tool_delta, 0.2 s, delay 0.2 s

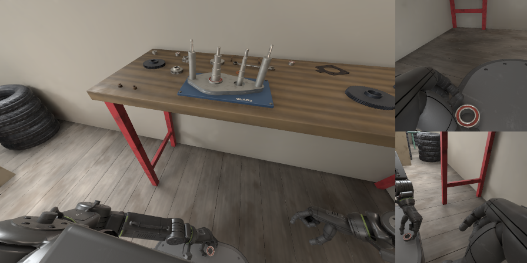R 324 519 72, -49 82 -30, -53 0 85, 31, tips 13 10 104, 13 69 105, 5 37 62, -8 34 55, -18 33 50. L 54 783 42, 29 82 -49, -86 0 -51, 28, tips 12 -11 105, 13 -67 106, 5 -36 62, -9 -34 56, -18 -33 50. Base. Camera 1050, 0 72 69, 100 0 0

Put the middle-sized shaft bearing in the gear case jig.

R500500500500500500500t500500500m500500500r500500499l501500500 L497501502500500500499t500500500i500500500m500500500r500500500l500500500 B500500500
